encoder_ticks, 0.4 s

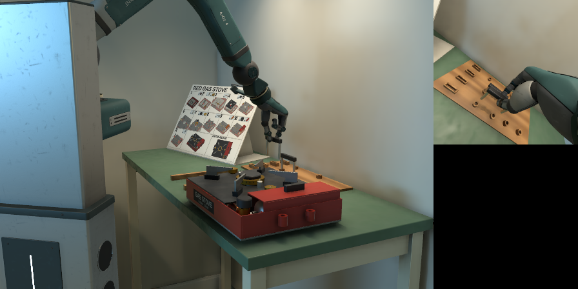R joints 46 42 106 -5 8, 484 -415 134, 7 5 -100, 61 -80 0, 0, tips 15 37 124, 16 59 125, 7 44 63. Torso joints 728. Base. Camera -895 -568 383, 95 23 -19, 23 -97 -1
2575,2525,3250,1993,2139,0,15,37,124,16,59,125,7,44,63,728,0,0,2048

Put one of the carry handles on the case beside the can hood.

2601,2394,3291,2082,2137,0,16,46,121,18,49,122,7,44,63,728,0,0,2048
